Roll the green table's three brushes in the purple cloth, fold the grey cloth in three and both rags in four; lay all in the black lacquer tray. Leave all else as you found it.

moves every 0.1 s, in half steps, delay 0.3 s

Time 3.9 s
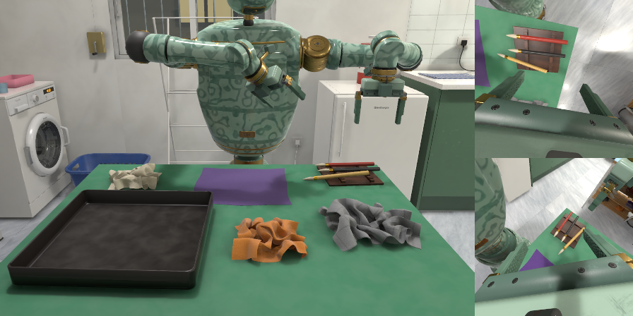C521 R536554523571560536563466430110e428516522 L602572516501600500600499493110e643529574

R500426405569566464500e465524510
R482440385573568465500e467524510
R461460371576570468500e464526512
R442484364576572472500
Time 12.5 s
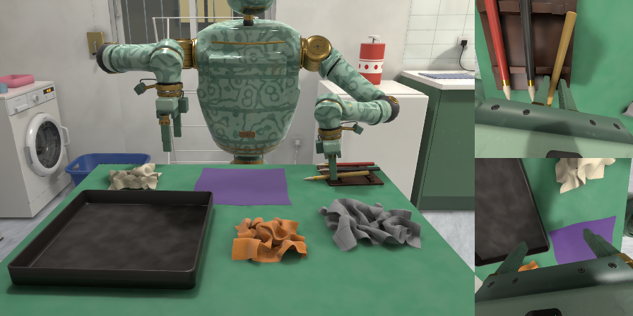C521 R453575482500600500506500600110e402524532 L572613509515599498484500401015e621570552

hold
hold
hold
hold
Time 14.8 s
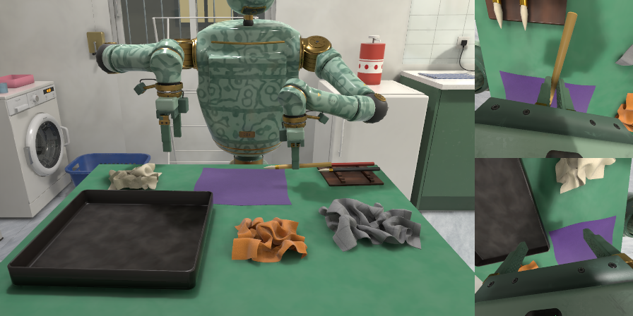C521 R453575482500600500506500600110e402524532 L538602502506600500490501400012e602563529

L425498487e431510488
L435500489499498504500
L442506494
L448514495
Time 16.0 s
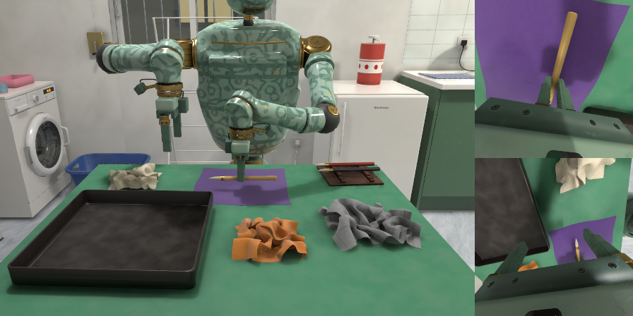C521 R453575482500600500506500600110e402524532 L499610496500600501493501400012e564570524

hold
L500508500
L500516500500498500500
L500522502
L500522502498498500500
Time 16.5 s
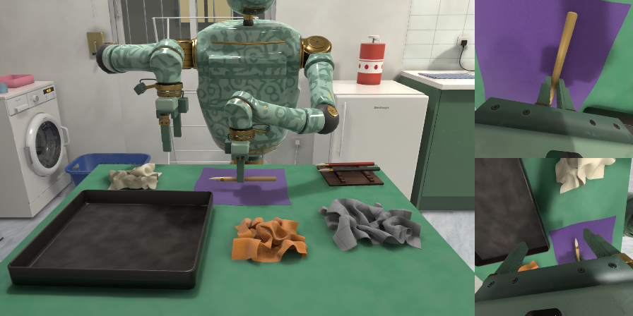C521 R453575482500600500506500600110e402524532 L499610496500600500494500400012e564571524

L500520502
L502514500500498500500
L502506500
L500502502500498500509
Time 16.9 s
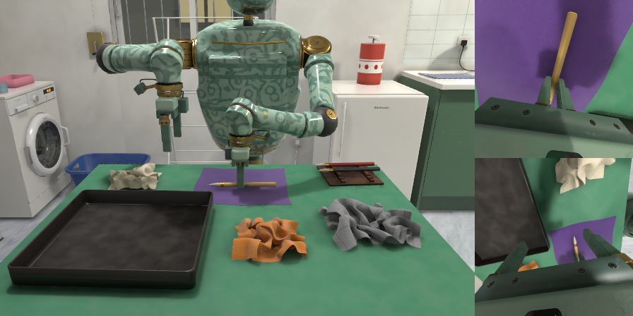C521 R453575482500600500506500600110e402524532 L499615496500600500495500400012e563573526

hold
L500500502500500500510
hold
L500498500
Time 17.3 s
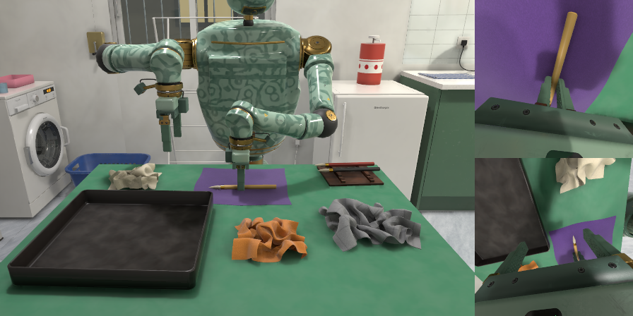C521 R453575482500600500506500600110e402524532 L500616496500600500496500400012e563574527

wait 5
L500498502
hold
hold
L502476502
L504452501
L506446499
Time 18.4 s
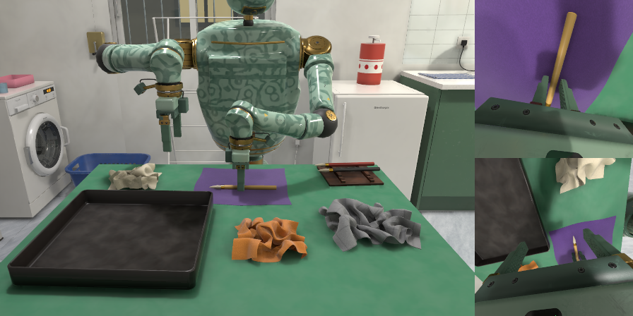C521 R453575482500600500506500600110e402524532 L499616496500600500496500400022e563574527

L508450501
L515464503e514480487
L523480504e519490495
L534488508e532494498
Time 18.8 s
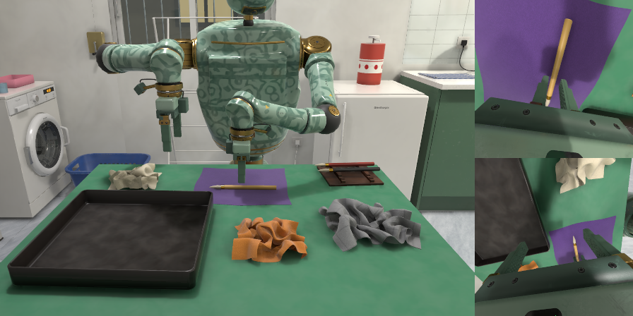C521 R453575482500600500506500600110e402524532 L500608496499600500496500400022e565570523

L545488512500498498503e547494500
L558490516
L567492521502498500500
L575492523502496500500
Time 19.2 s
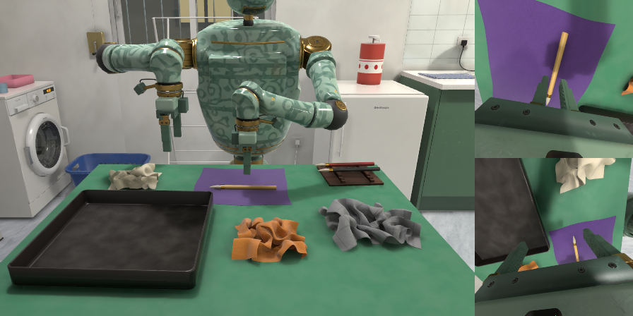C521 R453575482500600500506500600110e402524533 L505603497499600500496500400022e570567522

L582494526502496500500e581496522
L588494527502496500500e582498530
L592494528e588494537
L593494530502496500500e587490544
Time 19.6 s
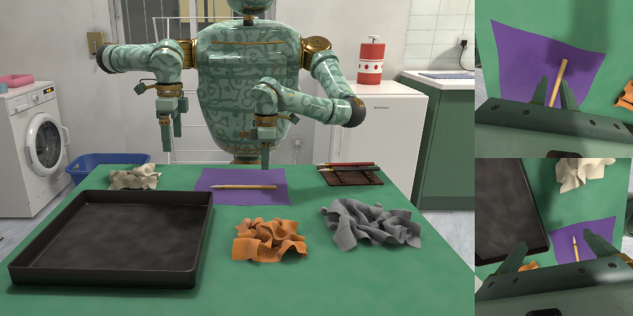C521 R453575482500600500506500600110e402524532 L519601501500600500499500400025e585565523

L597494530e588488552
L595498530500498498503e583488558
L595498530500496498500e578484565
L592496528502496500500e575480568
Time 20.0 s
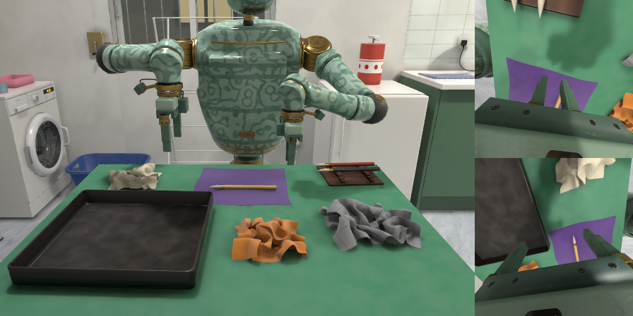C521 R453575482500600500506500600110e402524533 L539599507499600500501500400025e604564531

L586498528e567478567
L579500523502498500500e558474567
L575498521e552470564
L566498519500498498500
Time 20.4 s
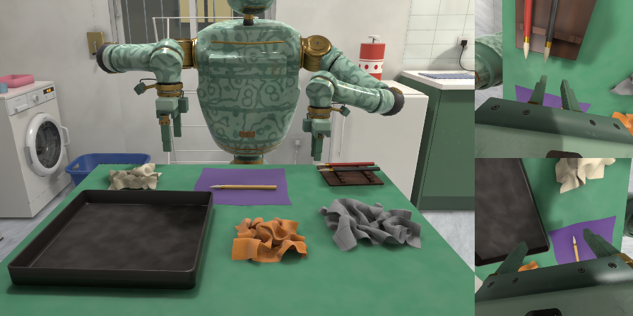C521 R453575482500600500506500600110e402524533 L560598513500600499504500400028e622561546

L555502515
L548510510
L543522511
L536528510
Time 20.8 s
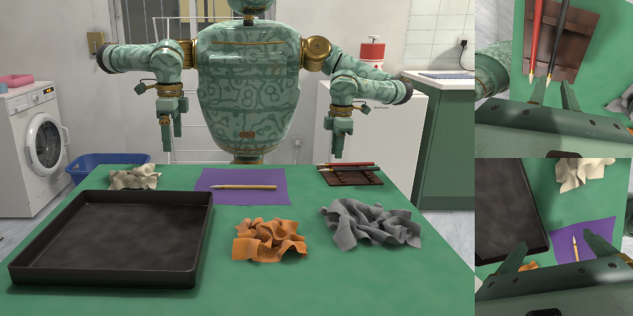C521 R454575482500600500506500600110e402525532 L576598518500600500505500400028e634554559

L526528508
L515518503
hold
hold
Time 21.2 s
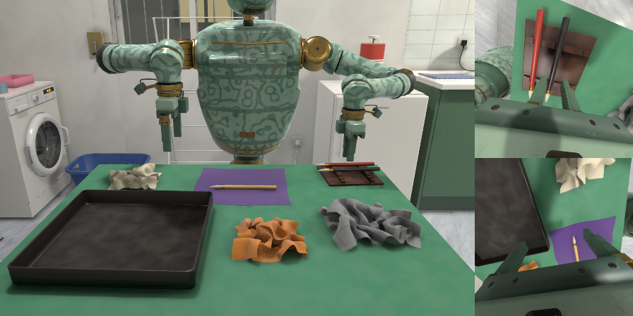C521 R454575482500600500506500600110e402524532 L585603520500600500505500400028e639549568

hold
L498508502
L498520502
L500528502
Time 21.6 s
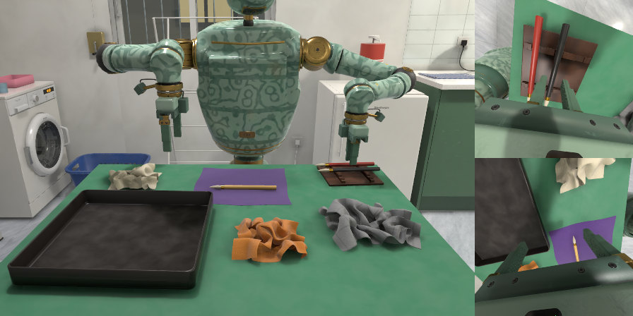C521 R453575482500600500506500600110e402524532 L587605520500600500505500400028e639549570

L500530502
L500524502
L500516502
L500508502
